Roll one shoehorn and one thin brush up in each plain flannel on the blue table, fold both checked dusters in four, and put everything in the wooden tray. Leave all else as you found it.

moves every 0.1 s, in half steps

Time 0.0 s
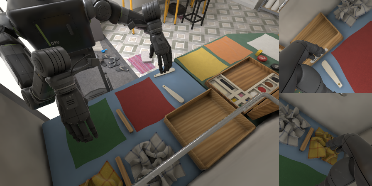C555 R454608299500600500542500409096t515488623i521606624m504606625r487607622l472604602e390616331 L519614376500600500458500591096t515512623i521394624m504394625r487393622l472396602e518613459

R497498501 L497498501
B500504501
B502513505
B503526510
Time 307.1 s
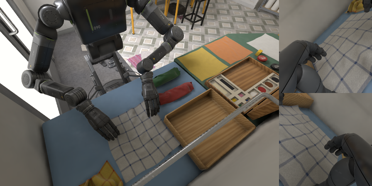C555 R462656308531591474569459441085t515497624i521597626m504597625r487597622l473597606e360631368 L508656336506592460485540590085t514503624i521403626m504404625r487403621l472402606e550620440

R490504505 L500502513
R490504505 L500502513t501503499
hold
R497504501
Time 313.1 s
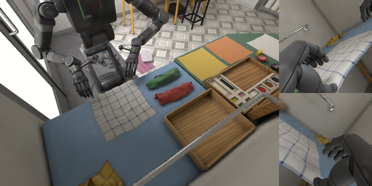C555 R425656362532573440534432435054t515513624i521581626m504581625r487581622l473584609e331642441 L479656396486573433515568572051t515486625i521420626m504420625r487418621l472416609e536625506

R492530510485520495500 L500528513484520505500m500499500
R496528507487518495500e556522583 L495526509486518504500
R498524506489514496500e546514558 L496524505489516502500
R499520502491512497500e536510542 L498522499490514503500
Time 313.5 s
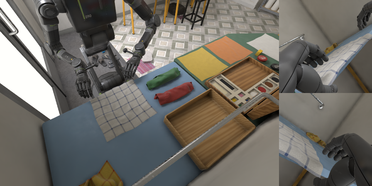C555 R424662363527566430524425438054t515513624i521581626m504581625r487581622l473584609e342647459 L478661397476566429522575563053t515487625i521419626m504419625r487418621l472416609e524636517

R500518500492508497500e531508532 L503522503493508502500e381574539
R501510498496504499500 L505512504e423542522
L504506501
hold
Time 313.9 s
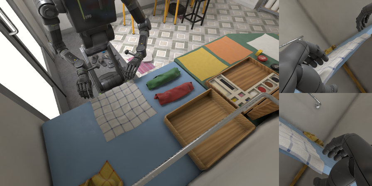C555 R424663363526564428521423439054t515513624i521581626m504581625r487581622l473584609e346649463 L478663398474564428523577560053t515487625i521419626m504419625r487418621l472416609e508646522

hold
hold
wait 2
R499500496 L500500494
hold
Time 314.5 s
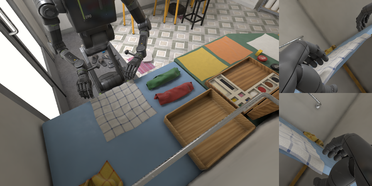C555 R424663363526564428522424439054t515513624i521581626m504581625r487581622l473584609e346649463 L478663398474564428523577560053t515487625i521419626m504419625r487418621l472416609e508646522

R501502496 L500500494
hold
R501500498 L501500498
hold
R501500496 L501502498
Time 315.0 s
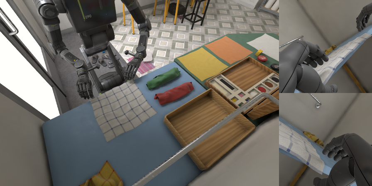C555 R424664363526564428522424439054t515513624i521581626m504581625r487581622l473584609e346649463 L478664397474564428523577560053t515487625i521419626m504419625r487418621l472416609e508646522

R506504494 L504506493
R511508491 L506510487
R515510486 L508508482
R515508482 L508506477
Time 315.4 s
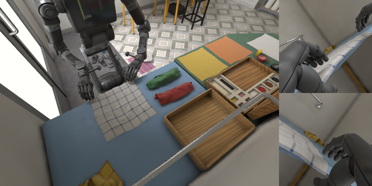C555 R426665361526564428522423439054t515513624i521581626m504581625r487581622l473584609e348650461 L479665395474564428523577560053t515487625i521419626m504419625r487418621l472416609e506647520

R515504475 L504504470
R515502475 L498500468
R513500475 L498498468
R510498478 L498498474
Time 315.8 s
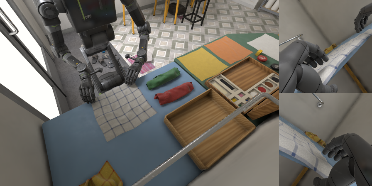C555 R429666356526564428521424439054t515513624i521581626m504581625r487581622l473584609e351652457 L479666388474564428523577560053t515487625i521419626m504419625r487418621l472416609e507648514

R507488486 L500490483
R504482493 L501482492
R503478497 L503478497
R501478498t500501500 L502478501
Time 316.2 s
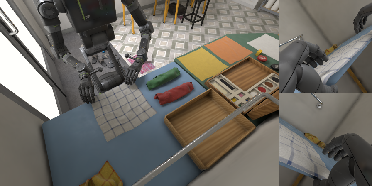C555 R430663355526565428522424439056t515510624i521581626m504581625r487581622l473584609e352652455 L479663387474564428523577560055t516489625i521419626m504419625r487418621l472416609e511646511

R501482498t500503500 L501482498
R501488498 L501488498t499498500
Rt500504500 Lt499498499
Lt498498499
